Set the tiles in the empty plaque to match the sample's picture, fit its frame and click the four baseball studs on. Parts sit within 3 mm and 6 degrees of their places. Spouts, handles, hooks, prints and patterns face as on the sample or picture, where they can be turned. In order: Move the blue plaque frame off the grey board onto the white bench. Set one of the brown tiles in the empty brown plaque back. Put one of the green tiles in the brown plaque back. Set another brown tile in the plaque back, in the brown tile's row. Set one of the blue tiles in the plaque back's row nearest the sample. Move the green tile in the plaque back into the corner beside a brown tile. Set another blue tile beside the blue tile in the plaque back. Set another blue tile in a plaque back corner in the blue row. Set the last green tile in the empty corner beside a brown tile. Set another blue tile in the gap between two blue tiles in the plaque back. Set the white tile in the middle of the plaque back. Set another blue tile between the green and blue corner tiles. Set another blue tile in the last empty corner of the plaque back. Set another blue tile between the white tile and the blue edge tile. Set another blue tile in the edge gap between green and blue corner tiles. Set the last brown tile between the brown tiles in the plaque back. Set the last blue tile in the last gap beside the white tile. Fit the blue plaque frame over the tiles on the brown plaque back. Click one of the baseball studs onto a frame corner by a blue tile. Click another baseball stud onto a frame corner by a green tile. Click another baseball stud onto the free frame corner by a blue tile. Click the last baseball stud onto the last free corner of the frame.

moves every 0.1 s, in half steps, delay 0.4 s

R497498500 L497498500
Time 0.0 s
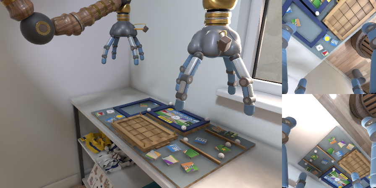C518 R547546376500600500442500581195t500390679i609500679m500609679r391500679e543432281 L479539501500600500558500419195t500610679i610500679m500390679r390500679e409504432

hold
L500498500501502499500
L506494500501506499500
L510490501503512497500
L514488503503516497500
L518486501504520496500e503492517
L524484501506524494500e500492520
L527482501506528494500e504490518
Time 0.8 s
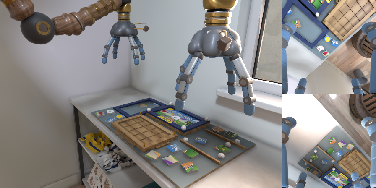C518 R547546376500600500442500581195t500390679i609500679m500609679r391500679e543432281 L480539502501600501555501417195t500610679i610500679m500390679r390500679e409503432

L531478500507532496500e506488520
L533478499508536494500e504488521
L535478496508540494500e503488523
L538476496510542496500e503488525
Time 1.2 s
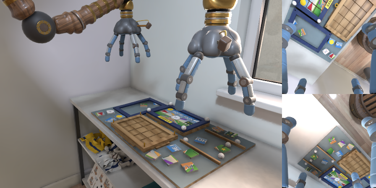C518 R547546376500600500442500581195t500390679i609500679m500609679r391500679e543432281 L486536502504600504541502409195t500610679i610500679m500390679r390500679e409503434

L538476496511546494500e501486527
L537480492511548494500e499486527
L537480489511550497500e497486528
L535484487513554499500e497486531
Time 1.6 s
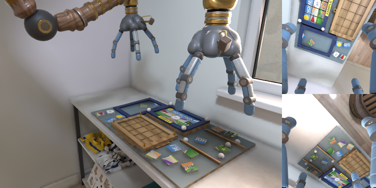C518 R547546376500600500442500581195t500390679i609500679m500609679r391500679e543432281 L495531502509599509512508401195t500610679i610500679m500390679r390500679e409501438

L533488484514556500500e494486531
L530490482514556500500e493484533
L527496479513558501500e491484531
L523504477513558504500e490484533
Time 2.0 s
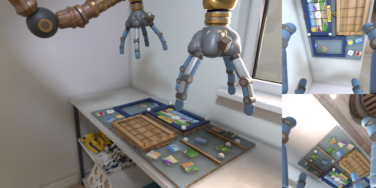C518 R547546376500600500442500581195t500390679i609500679m500609679r391500679e543432281 L504527500515598514474517405195t500610679i610500679m500390679r390500679e408498443

L517508477513558504500e487484533
L510514476511558506500e484486533
L503520475511558508500e482486533
L496526479511558509500e479484532
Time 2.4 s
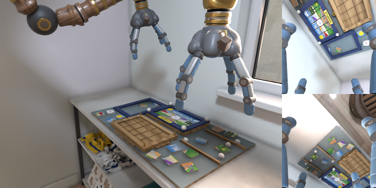C518 R547546376500600500442500581195t500390679i609500679m500609679r391500679e543432281 L511526496520597517435526428195t500610679i610500679m500390679r390500679e406496450

L489532480508556508500e476484532
L480538483507554510500e475486531
L473544484507552513500e473486530
L466546486506550511500e472486531
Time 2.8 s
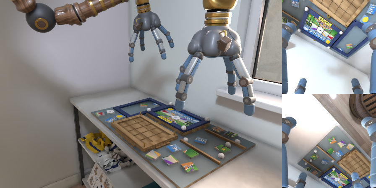C518 R547546376500600500442500581195t500390679i609500679m500609679r391500679e543432281 L514530490522596517409526467195t500610679i610500679m500390679r390500679e401494456

L459548487504548513500e469486528
L456552487504546513500e469486525
L452552489501544513500e470486524
L448552487499540513500e472488523
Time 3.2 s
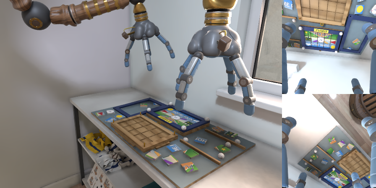C518 R547546376500600500442500581195t500390679i609500679m500609679r391500679e543432281 L510539486520597515402519510195t500610679i610500679m500390679r390500679e394491463

L448550487499536513500e473490518
L446548489497534511500e475490517
L448546487497532511500e476490516
L448542487499530510500e479490513
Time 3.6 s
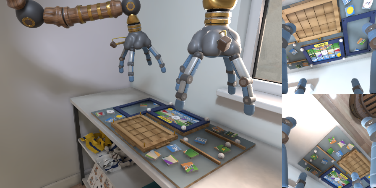C518 R547546376500600500442500581195t500390679i609500679m500609679r391500679e543432281 L500551484515598511411509544195t500610679i610500679m500390679r390500679e385489468

L452538489497526508500e480492511
L456534490496522507500e484492510
L459530490496518507500e489494508
L463524491496516507500e492494506
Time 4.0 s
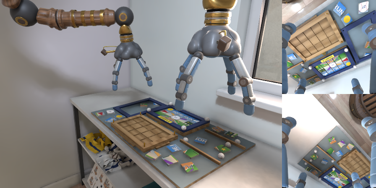C518 R547546376500600500442500581195t500390679i609500679m500609679r391500679e543432281 L488563481509599507425502566195t500610679i610500679m500390679r390500679e378488472

L470520493497512506500e496496504
L477514494497508503500e499496504
L484508496499506501500
L492502497
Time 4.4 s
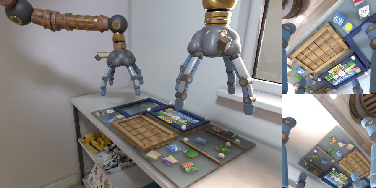C518 R547546376500600500442500581195t500390679i609500679m500609679r391500679e543432281 L479570478505600504437500578195t500610679i610500679m500390679r390500679e372486474

hold
hold
hold
hold
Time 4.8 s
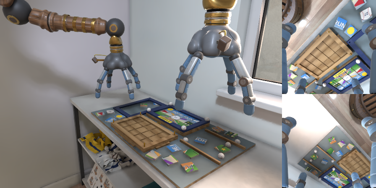C518 R547546376500600500442500581195t500390679i609500679m500609679r391500679e543432281 L475573478503600502442500581195t500610679i610500679m500390679r390500679e369486474

hold
L496498499
L496496499
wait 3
R490504484500502500500t500504500i496500500m500496500r504500500 L497500500499502501500t500496500i495500500m500505500r505500500
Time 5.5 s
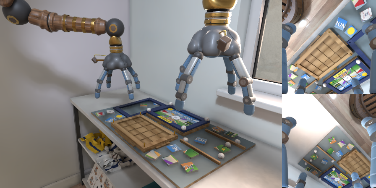C518 R547546376500600500442500581195t500390679i609500679m500609679r391500679e543432281 L474573477503600502442500581195t500610679i610500679m500390679r390500679e369486474

R480510469500506500500t500510500i490500500m500490500r510500500 Lt500490500i490500500m500510500r510500500
R469518452501510499500t500512500i489500500m500488500r512500500 Lt500488500i488500500m500512500r512500500
R459526439501514499500t500510500i489500500m500489500r511500500 Lt500493500i497500500m500503500r503500500
R453536431500516500500t500507500i489500500m500489500r511500500e482524448 Lt500498501i495500502m500505502r505500502
R449542426500516500500t500505500i489500500m500489500r511500500e479524445 Lt500505500i499500500m500501500r502500500
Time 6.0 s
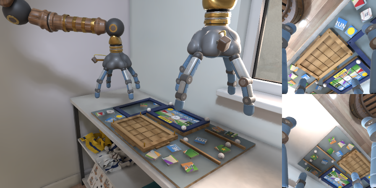C518 R546547375500600500442500582195t500391679i609500679m500609679r391500679e543432280 L474573477503600502442500582195t500609679i609500679m500391679r391500679e369486474

R448544425501514501500t500505500i489500500m500489500r511500500e475526443 Lt500500499i497500499m500503499
R449546426500514503500t500506500i489500500m500489500r511500500 Lt500497499
R449548426499516501500t500507500i489500500m500489500r511500500 Lt500495500i497500500m500503500r503500500
R452548429500516500500t500508500i489500500m500489500r511500500 Lt500489502i486500502m500514502r515500502
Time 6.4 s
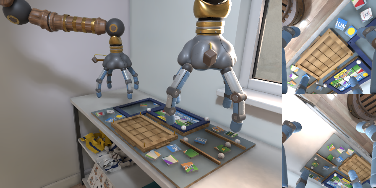C518 R539553362500600500451500587170t500405679i594500679m500594679r406500679e539436268 L474573477502600501443500582178t500598679i600500679m500400679r400500679e369486474

R456546439500512500500t500509500i489500500m500489500r511500500 Lt500499500i497500500m500503500r501500500
R465542450500510500500t500509500i489500500m500489500r511500500 Li503500499m500497499r497500499
R475534466t500509500i488500500m500488500r512500500
R486524480t500509500i488500500m500488500r512500500
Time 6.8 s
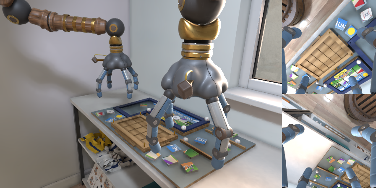C518 R528564346500600501462499592149t500412679i581500679m500581679r419500679e532442254 L474573477502600501443500582173t500597679i596500679m500404679r404500679e369486474

R493512493t500509500i488500500m500488500r512500500
Rt500511500i488500500m500487500r513500500
Rt500512500i487500500m500487500r513500500
R497498500t500512500i487500500m500487500r513500500
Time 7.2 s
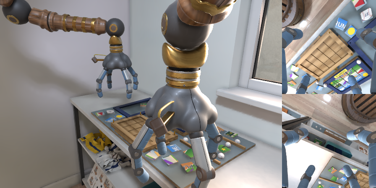C518 R520573335500600502469498595125t500423679i568500679m500568679r432500679e525449244 L474573477502600501443500582170t500595679i594500679m500406679r406500679e369486474

Rt500513500i487500500m500487500r513500500
Rt500513500i487500500m500487500r513500500
R496498499t500513499i487500499m500487499r513500499
R496496499t500513499i494500499m500494499r506500499
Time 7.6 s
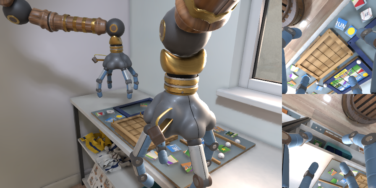C518 R520575334500600501469499595097t500436679i554500679m500553679r447500679e525449244 L474573477502600501443500582172t500596679i596500679m500404679r405500679e369486474

Rt500513500i494500500m500494500r506500500
R497498500t500512500i496500500
Rt500500499i496500499m500496499r504500499
Rt500505497i488500495m500488495r512500495
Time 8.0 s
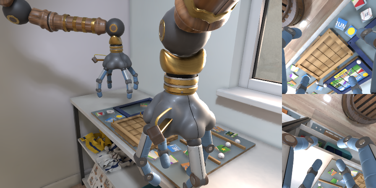C518 R519575334500600501469499595066t500452679i538500679m500538679r462500679e525450244 L474573477502600501443500582172t500596679i596500679m500404679r405500679e369486474

Rt500501500i498500499m500498499r502500499 B502501500
Rt500508498i493500497m500492497r508500497 B507504500
Rt500511497i489500495m500488495r512500495 B514509500
Rt500513494i483500491m500483491r517500491 B522515500
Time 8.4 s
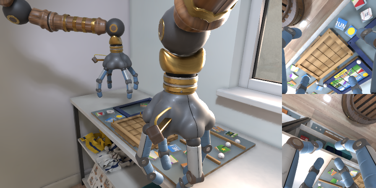C518 R519575334500600501469499595047t500465679i533500679m500532679r468500679e525449244 L474573477502600501443500582172t500596679i596500679m500404679r405500679e369486474

Rt500495502i507500503m500508503r492500503 B529519500
Rt500493505i513500507r485500507 B534522500
Rt500492505m500516508 B539525501
Ri507500503m500507503r493500503 B542527500
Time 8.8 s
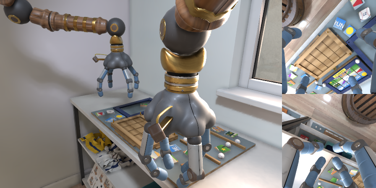C518 R520574336500600502469498595032t500471676i524500675m500523675r477500675e526449247 L475573480502600502443500582172t500596679i596500679m500404679r405500679e371486478

B544528500
B544529500
B544529500
B542527500
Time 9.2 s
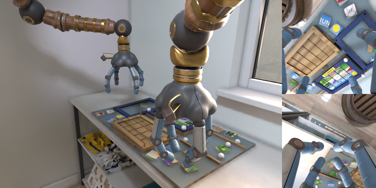C518 R527575354500600501468499595040t500469679i529500678m500529678r471500678e533450264 L482574497502600501442500582172t500596679i596500679m500404679r405500679e377486494

B539525501
B535523501
R497498497500502500500 B531520500
B524515500
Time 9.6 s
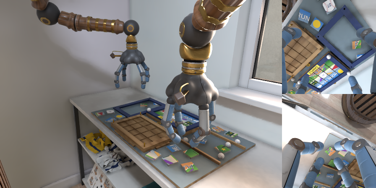C518 R536575375500600501469499595043t500469679i531500679m500531679r469500679e541449286 L491573519502600501443500582172t500596679i596500679m500404679r405500679e385486516

B517510500
B509506500
hold
hold
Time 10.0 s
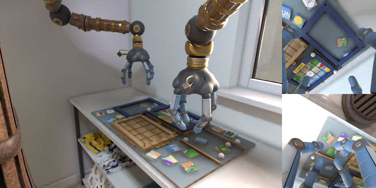C518 R542575394500600501469499595043t500469679i532500679m500531679r469500679e548449304 L497574537502600501442500582172t500596679i596500679m500404679r405500679e392486534

hold
hold
hold
R500500503
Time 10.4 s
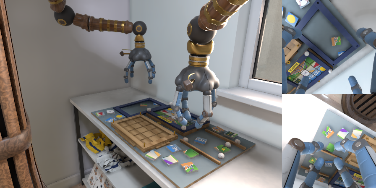C518 R545575399499600501469499595043t500469679i532500679m500531679r469500679e550450309 L499574543502600501442500582172t500596679i596500679m500404679r405500679e394486539

hold
hold
hold
hold
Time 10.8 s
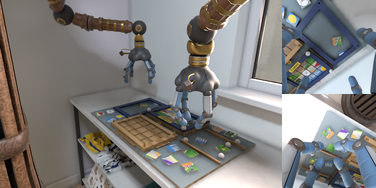C518 R544575398500600501469499595043t500469679i532500679m500531679r469500679e550450309 L499573542502600501442500582172t500596679i596500679m500404679r405500679e394486539

R497500500 L499500499
R499510501e503512506 L499510501e507510501
R499522501e503524506 L499522501e506524500
R497534500e501536504 L497534500e506534500
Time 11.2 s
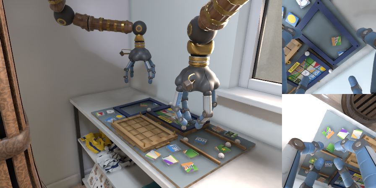C518 R544575399500600501469499595043t500469679i532500679m500531679r469500679e550450309 L499573542502600501442500582172t500596679i596500679m500404679r405500679e394486539

R499544499e500544506 L499544499e507540499
R499550499e500548506 L499550499e506544497
R499544499e501544504 L499544499e506542500
R499538499e503542503 L497538500e504540501
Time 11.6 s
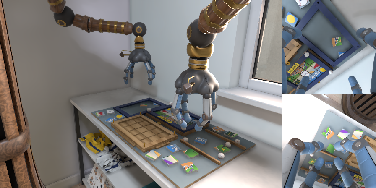C518 R544577399500600501469499595043t500469679i532500679m500531679r469500679e550452309 L499576542502600501442500582172t500596679i596500679m500404679r405500679e394488539

R499540499e501542504 L497540500e506540500
R497538500e501540504 L497538500e506538500
R497534500e501538504 L497536500e506538500
R499534499e503538503 L497534500e504538501
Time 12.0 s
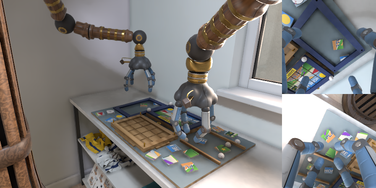C518 R544588399499600501469499595043t500469679i532500679m500531679r469500679e550462310 L499587542502600501442500582172t500596679i596500679m500404679r405500679e395498539

R499540499e501542504 L499540499e506540500
R497540500e501542504 L499540499e506540500
R497538500e501540504 L499538499e506540500
R497534500e503538503 L497534500e504538501
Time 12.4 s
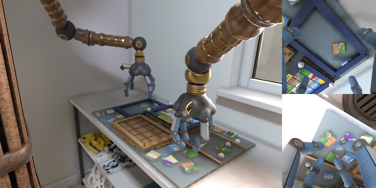C518 R544597399500600501469499595043t500469679i532500679m500531679r469500679e550471310 L499596542502600501442500582172t500596679i596500679m500404679r405500679e395507539

R499526499e504534501 L497526500e504536504
R499514499e504522501 L497514500e504524504
hold
hold
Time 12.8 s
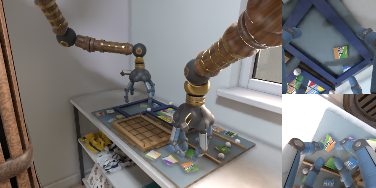C518 R544606399500600501469499595043t500469679i532500679m500531679r469500679e550480309 L499605542502600501442500582172t500596679i596500679m500404679r405500679e395516539

hold
hold
hold
R500516500 L499518496
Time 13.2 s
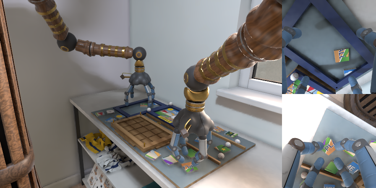C518 R545610398500600501469499595043t500469679i532500679m500531679r469500679e550485309 L499608542502600501442500582172t500596679i596500679m500404679r405500679e394521539

R500532500 L501534493501500499500
R500534500 L500534494
R500524497t500503500i497500500m500497500r503500500 L499524499t500495500i496500500m500504500r503500500
R499514499t500508500i492500500m500492500r509500500 L499514499t500490500i491500500m500509500r508500500
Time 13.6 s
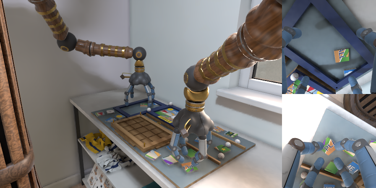C518 R545610399500600501469499595043t500469679i532500679m500531679r469500679e550485309 L499609542502600501442500582172t500596679i596500679m500404679r405500679e394521539

R497506500t500512500i488500500m500488500r512500500 L499506499t500487500i487500500m500513500r512500500
Rt500502499i496500498m500497498r504500498 Li487500500m500514500r512500500
Rt500502497i494500496m500494496r507500495 Lt500502500i487500500m500502501r512500500
Rt500506497i489500495m500489495r512500495 Lt500504500i487500500r512500500
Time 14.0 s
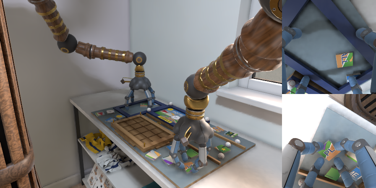C518 R545617398499600501469499595040t500470679i530500679m500530679r470500679e549489311 L500616541503600502442500582169t500594679i594500679m500405678r406500679e395523537

Rt500508498i487500496m500488496r513500496 Lt500499501i497500501m500508502r503500501
Ri486500495m500487495r514500495 Lt500489501i489500500m500520501r511500500
Rt500509496i485500493m500486493r515500493 Lt500481501i481500498m500530500r519500498
Rt500510495i484500492m500484492r516500492 Lt500480500i477500497m500533499r523500497
